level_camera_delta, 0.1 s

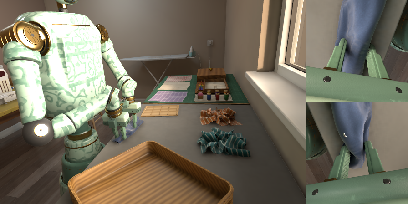R -186 434 811, 5 99 14, 95 -1 -30, 27. L -151 433 922, -3 100 -8, -96 0 29, 34. Base. Camera 454, -3 33 95, 100 8 0

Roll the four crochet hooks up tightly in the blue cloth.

R499501500500500500497 L499501501500500500498 B500500500
